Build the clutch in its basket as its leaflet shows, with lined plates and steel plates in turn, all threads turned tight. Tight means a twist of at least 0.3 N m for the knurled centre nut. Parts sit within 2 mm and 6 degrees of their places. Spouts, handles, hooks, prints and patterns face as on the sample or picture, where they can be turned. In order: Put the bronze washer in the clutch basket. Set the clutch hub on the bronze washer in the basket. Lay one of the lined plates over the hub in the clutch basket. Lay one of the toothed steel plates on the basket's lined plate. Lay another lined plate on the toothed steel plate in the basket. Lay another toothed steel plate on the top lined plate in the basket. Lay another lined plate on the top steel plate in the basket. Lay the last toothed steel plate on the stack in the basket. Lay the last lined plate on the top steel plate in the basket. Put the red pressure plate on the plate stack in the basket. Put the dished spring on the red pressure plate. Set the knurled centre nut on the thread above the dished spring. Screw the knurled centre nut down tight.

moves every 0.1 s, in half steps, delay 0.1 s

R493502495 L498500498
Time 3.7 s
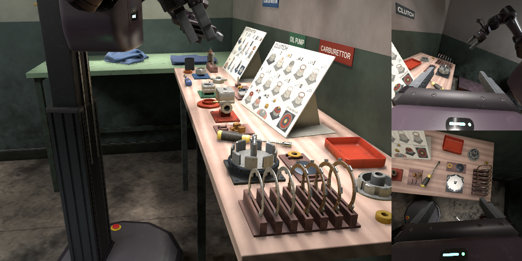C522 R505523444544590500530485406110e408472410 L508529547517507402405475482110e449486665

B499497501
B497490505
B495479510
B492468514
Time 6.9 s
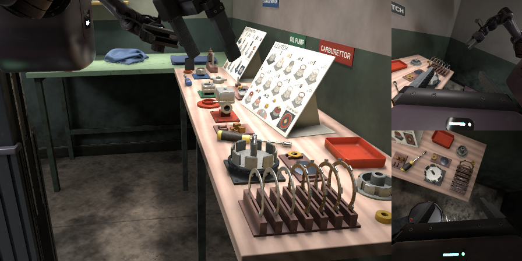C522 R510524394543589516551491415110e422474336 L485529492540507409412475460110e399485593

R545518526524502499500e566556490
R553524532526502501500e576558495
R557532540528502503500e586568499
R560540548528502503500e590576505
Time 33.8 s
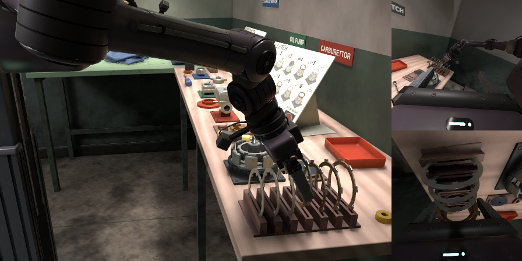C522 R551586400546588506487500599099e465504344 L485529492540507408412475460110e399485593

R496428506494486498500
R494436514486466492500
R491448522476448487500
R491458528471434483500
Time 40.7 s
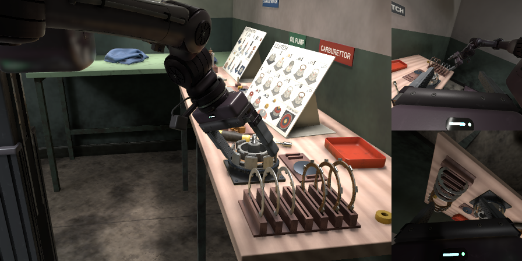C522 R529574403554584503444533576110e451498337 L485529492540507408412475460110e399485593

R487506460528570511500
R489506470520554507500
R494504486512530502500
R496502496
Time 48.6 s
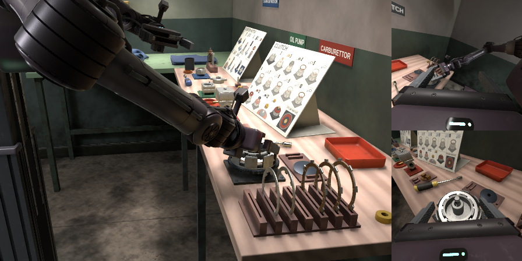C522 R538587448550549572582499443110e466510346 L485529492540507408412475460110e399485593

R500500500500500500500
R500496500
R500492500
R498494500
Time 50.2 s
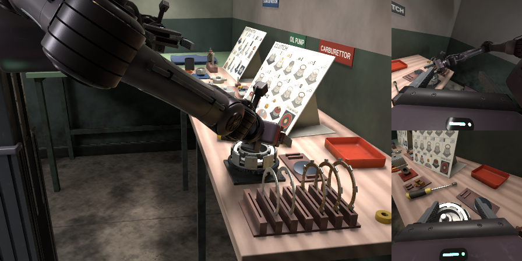C522 R548584451549549572582500443088e470511349 L485529492540507409412475460110e399485593

R498506502
R498504502
R498506502
R498508502
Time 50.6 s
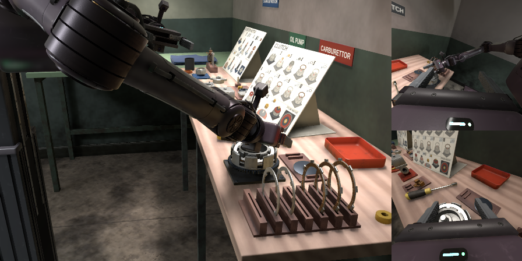C522 R548585452550549572582500443088e471512350 L485529492540507408412475460110e399484593

R500506502
R498506502
hold
R498502502
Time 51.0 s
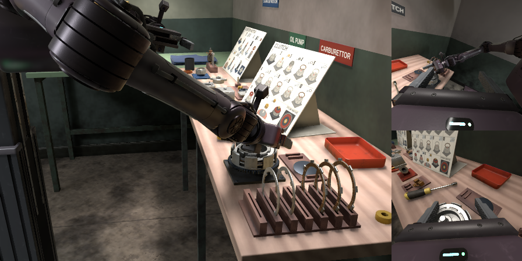C522 R549586452549549572582500443088e472512351 L485529492540507409412475460110e399485593

hold
hold
R498500500
hold
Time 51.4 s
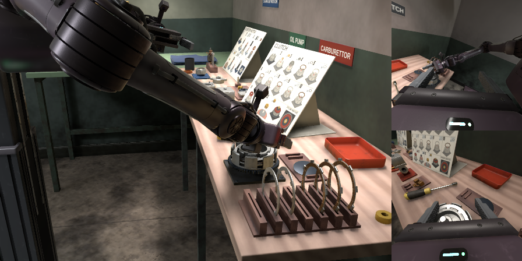C522 R549586453549549572582500443088e472512351 L485529492540507409412475460110e399485593

R498498502
R498496500
R496492498
R492490494500500500522
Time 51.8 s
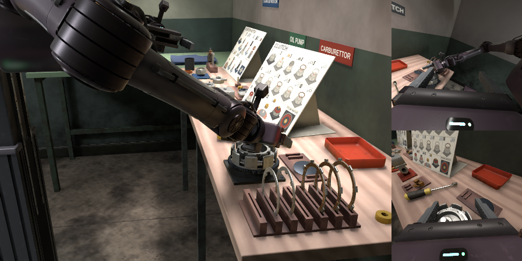C522 R549586453549549572582500443088e472512351 L485529492540507408412475460110e399485593

R484490491
R474492489
R465496485
R459498485e490494492
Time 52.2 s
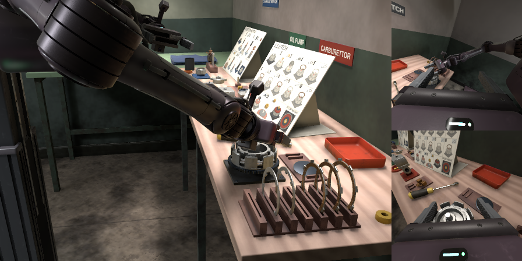C522 R545584451549550571582500443105e470511349 L485529492540507408412475460110e399484593

R464500487e494492494
R472500491
R484502495
hold
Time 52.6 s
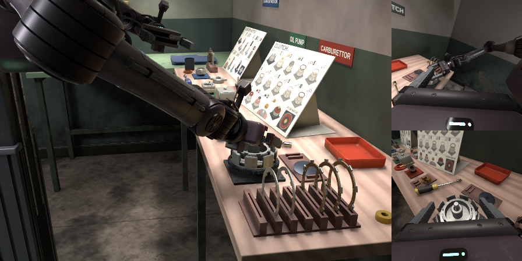C522 R538583448549549572582500443110e465508345 L485529492540507408412475460110e399485593

hold
R498484498
R498466496500502500500
R500456492504508508500
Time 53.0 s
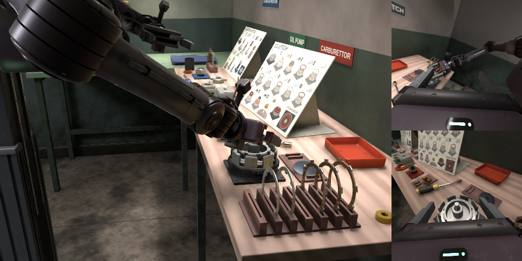C522 R539580448550549571582500443110e464507344 L485529492540507408412475460110e399485593

R500458488509516520500
R505468478517530537500
R509482468524544551500
R513488462528554559500
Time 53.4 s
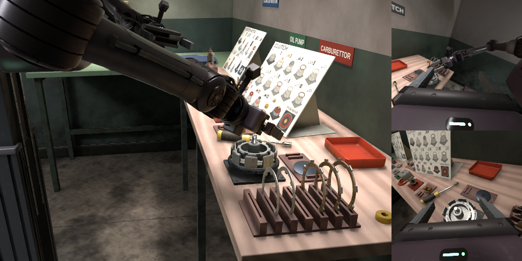C522 R540573444551553567569522431110e461504342 L485529492540507408412475460110e399485593

R513492460530558563500
R513492460532562561500
R513494458532566559500
R511494460532568557500
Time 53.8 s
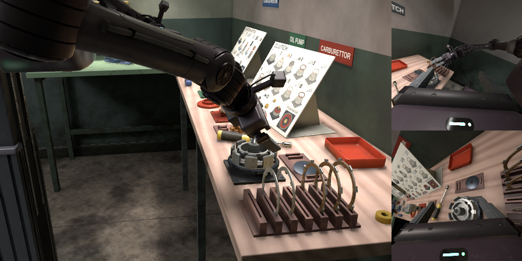C522 R543571436553563557514560421110e459502341 L485529492540507408412475460110e399485593

R511496460532570555500
R513496458532572551500e520494509
R513496458532574549500
R513496458532576545500
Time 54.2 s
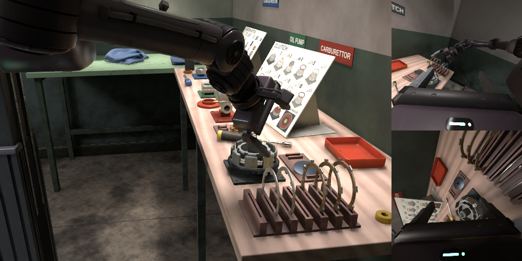C522 R547570426552573544443568455110e459500340 L485529492540507409412475460110e399485593

R513498458533578543500
R511500458533578539500
R511502458533580537500
R511504458531582535500
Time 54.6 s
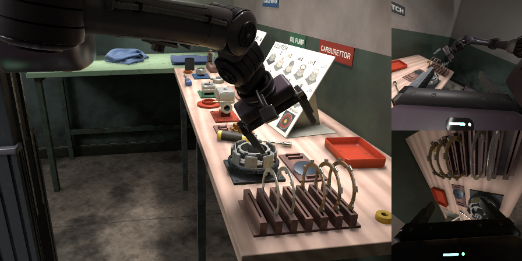C522 R550569417552579533415553507110e460500341 L485529492540507409412475460110e399485593

R513504458531584531500
R511506458531584527500
R511510458529586525500e533504519
R511512460529586521500
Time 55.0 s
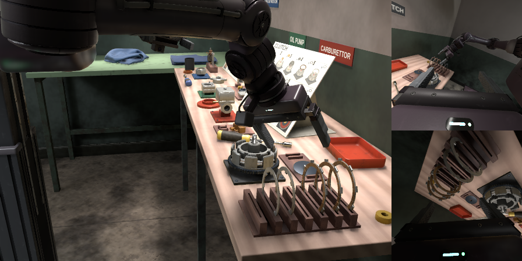C522 R553571408550584520431525568110e462501342 L485529492540507409412475460110e399485593

R511514462527582517500
R507514466524570515500
R503512476518554511500
R500506488508532504500
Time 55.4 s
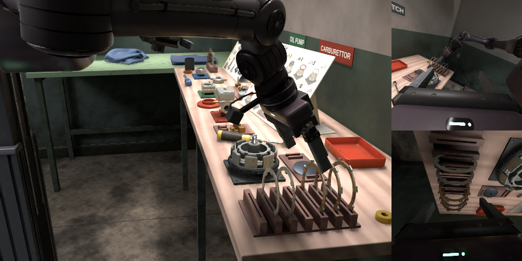C522 R556573401547588508478502597110e466502344 L485529492540507409412475460110e399485593

hold
hold
hold
hold
R498514500
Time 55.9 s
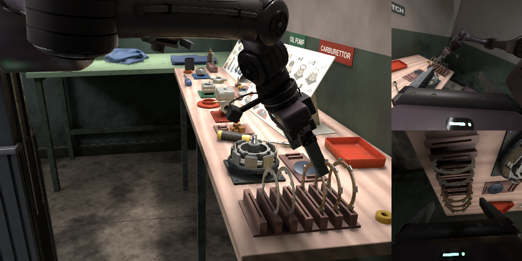C522 R556574400546588506487500599110e467502345 L485529492540507409412475460110e399484593

R498528500502500500500
R498542500
R498550500
R500550500
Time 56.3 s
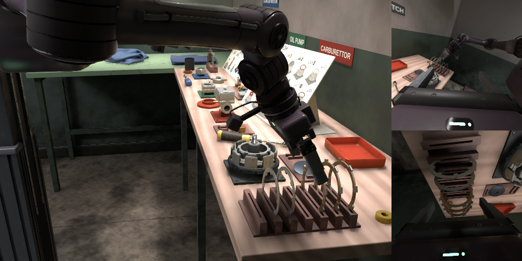C522 R556579400546588506487500599110e467504346 L485529492540507409412475460110e399484593

R502544500
R504536500
R506526502
R504518500
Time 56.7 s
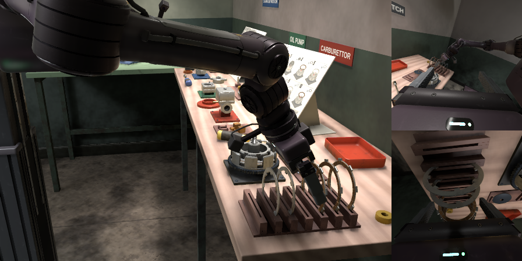C522 R558590400546588506487500599110e469508347 L485529492540507409412475460110e399484593

R504512500502500498460
R502504500502500500460
R498498500500500500460
R498496502500500500460
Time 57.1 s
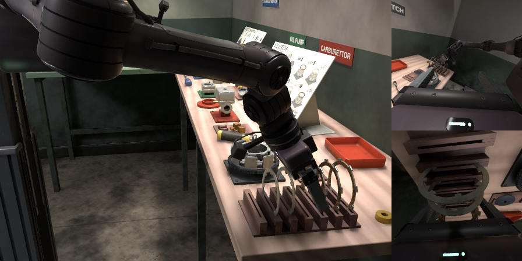C522 R559592400546588507487499599106e469509348 L485529492540507409412475460110e399484593

R496498500500500500490e516498511
R496498500500500500490
R496500500500500500490
hold
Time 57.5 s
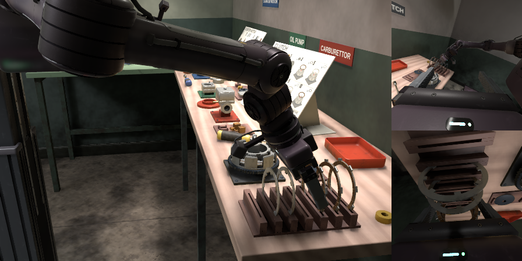C522 R559591400546588507487499599099e469508348 L485529492540507409412475460110e399484593

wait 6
R496498500
hold
hold
hold
R496492500
R496480500
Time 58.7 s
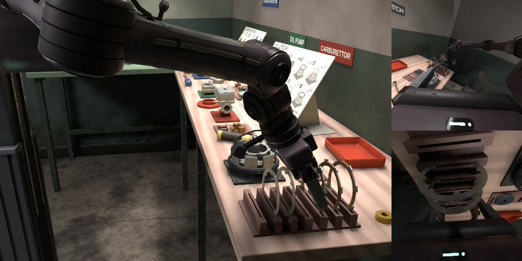C522 R559591400546588507487499599099e469508348 L485529492540507409412475460110e399484593

R496462500
R496446498500498500500
R494432500496494498500
R492426504492486496500
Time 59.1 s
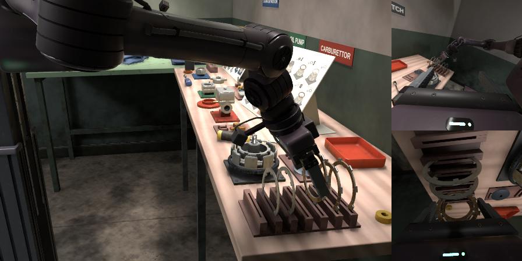C522 R558584400546588508486499599099e468505347 L485529492540507408412475460110e399484593

R484434509486466492500
R477446515478448487500
R471454521471434481500
R465460525467426479500
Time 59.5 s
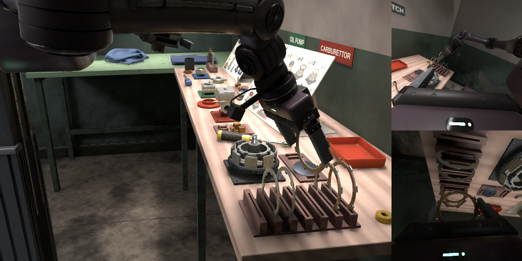C522 R556569402550586510463511592099e465501344 L485529492540507408412475460110e399485593

R463466529463424477500
R463472531463424475500
R463478535461426473500
R461484539459428471500
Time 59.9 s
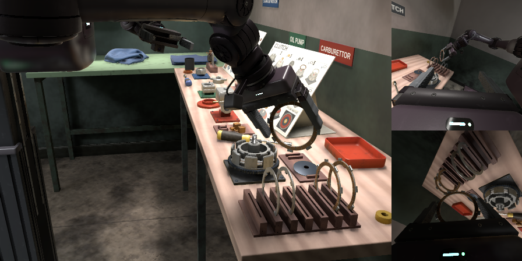C522 R548561408557580518425542551099e457498340 L485529492540507408412475460110e399485593

R463492541457430471500
R464500545455430468500
R470510547453432466500
R474516547453434464500e512508502
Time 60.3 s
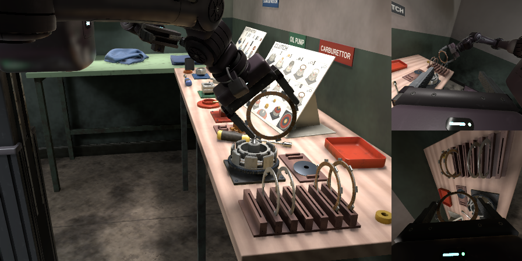C522 R541559418563574525426566490099e453497338 L485529492540507408412475460110e399485593

R478520547453434464500e516510507
R482522545451436462500e520516509
R486528548449438460500e528522511
R490530548449440458500e533522515
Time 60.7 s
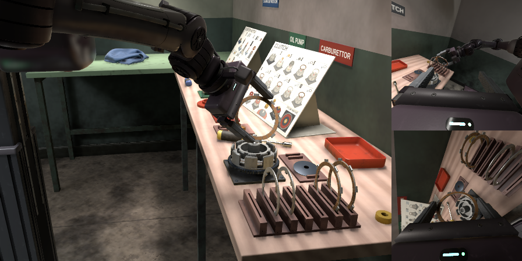C522 R536563428568566532463568436099e453499338 L485529492540507408412475460110e399485593

R496528548447442456500e537528519
R502526548448444454500e541532523
R506526546448446454500e547532530
R510524544449452456500
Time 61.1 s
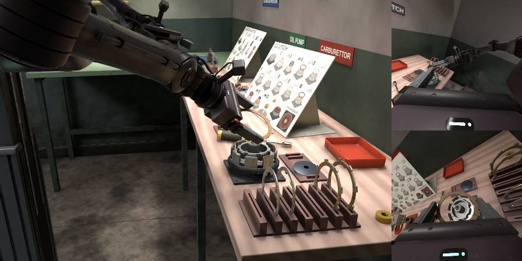C522 R536569439572558538517539410099e459504341 L485529492540507409412475460110e399485593

R509528534461464465500
R505532524473474475500
R502532512484486485500
R498528504
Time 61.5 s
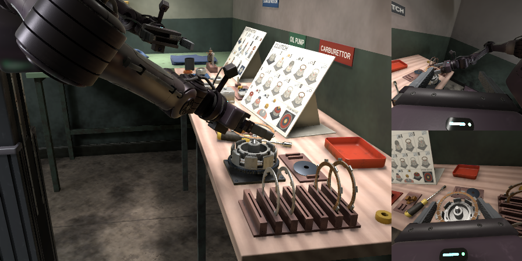C522 R538576447575551543548503413099e466510346 L485529492540507409412475460110e399485593

R496516498
hold
hold
hold
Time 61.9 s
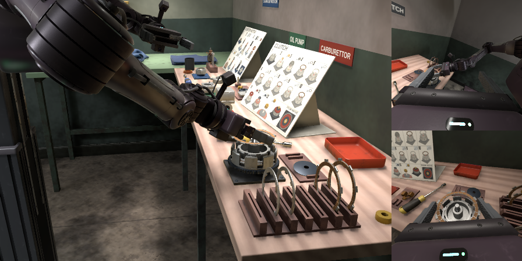C522 R539579447575550543550500413099e467512348 L485529492540507408412475460110e399485593

R498508502
R500516502502500500500
R500522500
R498524500
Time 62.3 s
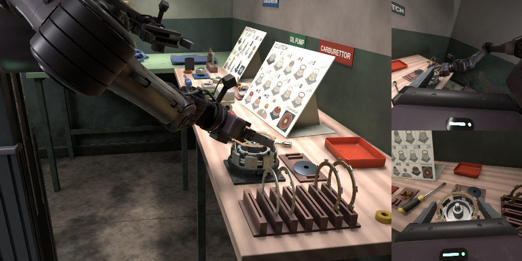C522 R539582448575550544550501413099e468513348 L485529492540507409412475460110e399485593

R498518500
R498512500500500500510
hold
R496504498
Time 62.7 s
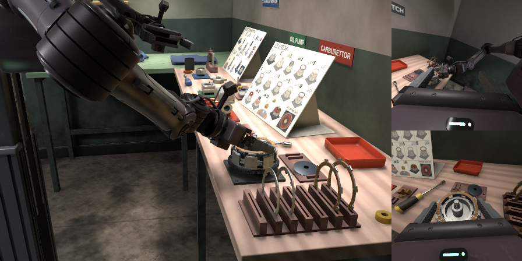C522 R539585448575550544550501413099e469514349 L485529492540507408412475460110e399485593

hold
hold
hold
R498484500
R496466500502502500500
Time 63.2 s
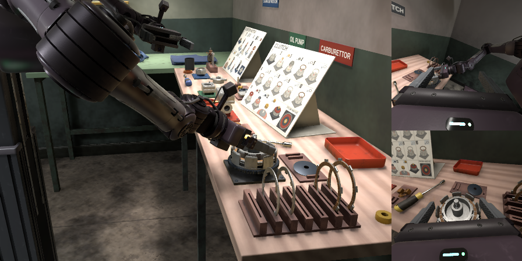C522 R539585448575550544550501413109e469514349 L485529492540507408412475460110e399485593

R496452496504504504500
R496450490510510510500
R497460478523524521500
R495476468537536531500
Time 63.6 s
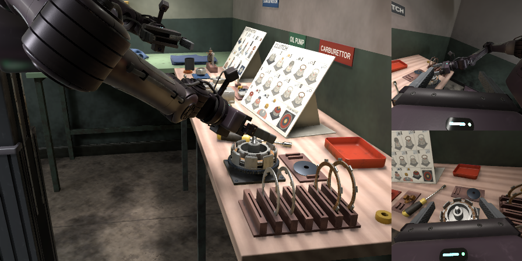C522 R539576447575551543546506412109e466510346 L485529492540507408412475460110e399485593

R493490460547548540500
R494496454553558544500
R494498452555562544500
R494500450555564542500e496484496
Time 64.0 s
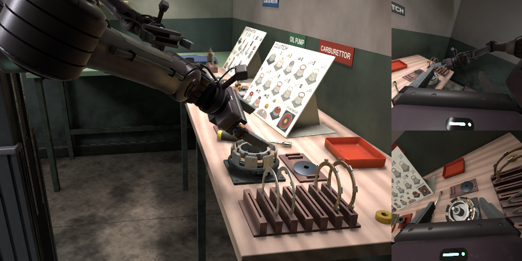C522 R538572439573559535507544411109e461507342 L485529492540507408412475460110e399485593

R494502450555566540500
R494502452553568538500
R492502452551570536500
R492502452549572534500
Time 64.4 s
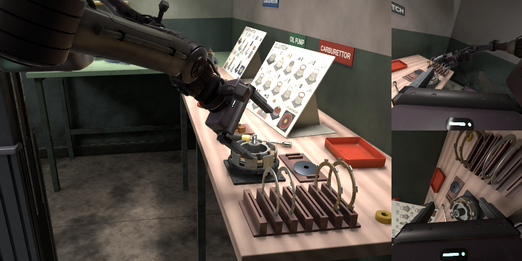C522 R537572428568568526452569446109e457503340 L485529492540507408412475460110e399485593

R494504450547576532500
R494504450547578530500
R494506450545578526500
R492506450543580524500
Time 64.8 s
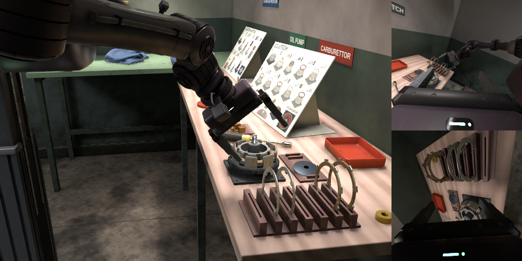C522 R536572417562577515422562508109e456501339 L485529492540507408412475460110e399485593

R492506450543582522500
R494506452541584517500
R492508452537584515500
R492508454536582513500e520502507
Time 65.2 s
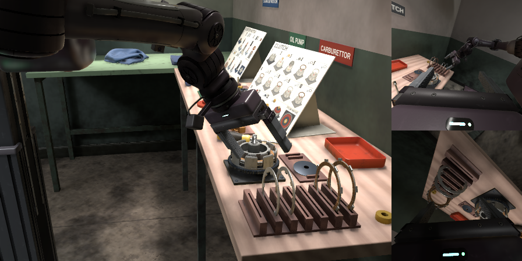C522 R535574406556583504439537570109e455501339 L485529492540507408412475460110e399485593

R493506462530568511500
R495504470522552507500
R495504484512530504500
R496502494
